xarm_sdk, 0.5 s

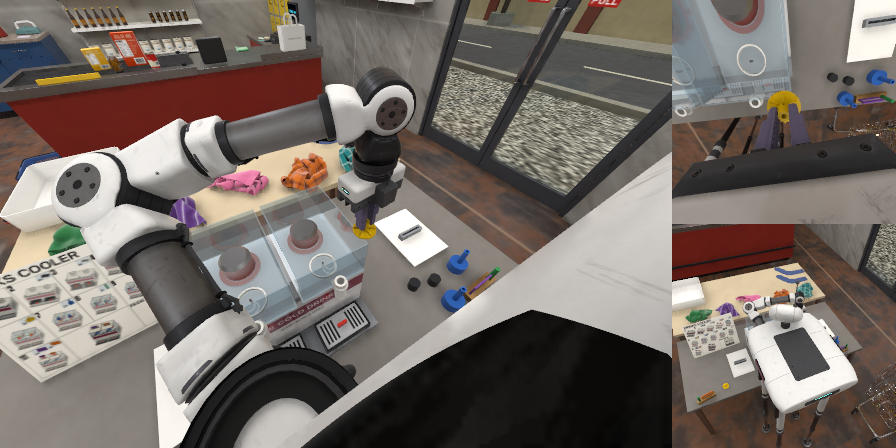R 473 -247 409, 1 0 -100, 11 -99 0, 15. Base. Camera 238 -40 741, 58 -34 -74, -51 -86 0
arm.set_servo_cartesian([472.6, -247.1, 408.5, 179.7, -0.5, 6.3])
arm.set_gripper_position(115)
base.move(0.0, 0.0, 0.0)

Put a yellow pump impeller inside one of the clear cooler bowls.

arm.set_servo_cartesian([528.4, -179.0, 371.4, 180.1, -0.4, 0.9])
arm.set_gripper_position(0)
